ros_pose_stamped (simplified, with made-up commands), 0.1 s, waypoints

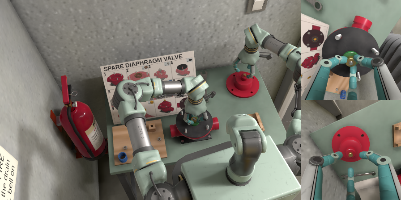R 602 -376 116, 0 1 -100, -49 87 0, 49, tips 0 -32 146, 28 17 146, -28 16 146. L 431 -47 123, 0 0 -100, -73 -68 0, 19, tips 0 16 145, 10 -12 145, -20 -4 147. Camera -220 238 1307, 57 -9 -82, -29 -95 -10
right_pose: {position: {x: 0.6025, y: -0.3759, z: 0.1162}, orientation: {x: -0.254, y: 0.967, z: 0.002, w: 0.002}}
right_gripper: {position: 0.0492}
right_thumb: {thumb_x: 0.0000, thumb_y: -0.0323, thumb_z: 0.1464}
right_index: {index_x: 0.0283, index_y: 0.0166, index_z: 0.1462}
right_middle: {middle_x: -0.0285, middle_y: 0.0162, middle_z: 0.1464}
left_pose: {position: {x: 0.4315, y: -0.0469, z: 0.1232}, orientation: {x: 0.917, y: -0.399, z: -0.001, w: 0.002}}
left_gripper: {position: 0.0190}
left_thumb: {thumb_x: 0.0000, thumb_y: 0.0160, thumb_z: 0.1453}
left_index: {index_x: 0.0105, index_y: -0.0119, index_z: 0.1448}
left_middle: {middle_x: -0.0202, middle_y: -0.0040, middle_z: 0.1466}

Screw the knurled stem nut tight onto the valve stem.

right_pose: {position: {x: 0.6027, y: -0.3746, z: 0.1165}, orientation: {x: -0.254, y: 0.967, z: 0.002, w: 0.001}}
right_gripper: {position: 0.0485}
right_thumb: {thumb_x: 0.0000, thumb_y: -0.0324, thumb_z: 0.1463}
right_index: {index_x: 0.0283, index_y: 0.0167, index_z: 0.1461}
right_middle: {middle_x: -0.0286, middle_y: 0.0162, middle_z: 0.1463}
left_pose: {position: {x: 0.4318, y: -0.0436, z: 0.1230}, orientation: {x: 0.786, y: -0.618, z: -0.001, w: 0.000}}
left_gripper: {position: 0.0191}
left_thumb: {thumb_x: -0.0010, thumb_y: -0.0095, thumb_z: 0.1292}
left_index: {index_x: -0.0156, index_y: 0.0134, index_z: 0.1203}
left_middle: {middle_x: 0.0227, middle_y: 0.0058, middle_z: 0.1182}
